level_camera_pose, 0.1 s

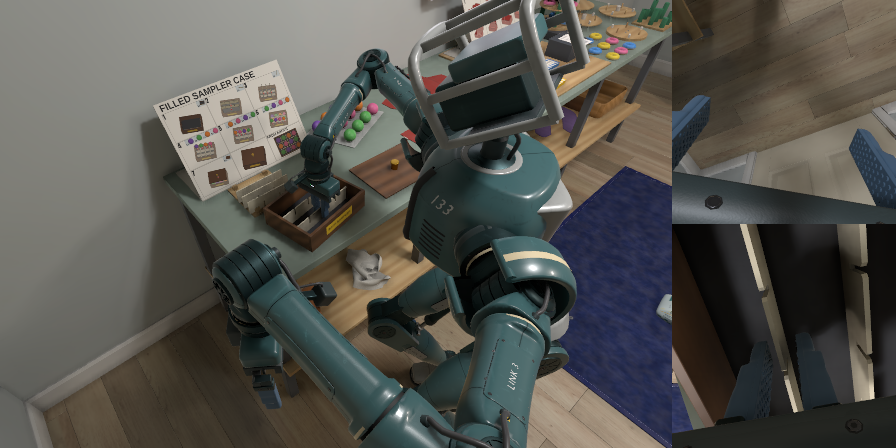R -74 805 854, 0 100 0, -77 0 64, 20. L -112 574 290, 0 100 0, 6 0 -100, 110. Base. Camera 842, -3 71 70, 100 4 0
R482701464500600500423500564020 L472644323500600500506500400110 B500500500

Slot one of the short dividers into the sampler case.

R481698464500600500423500564020
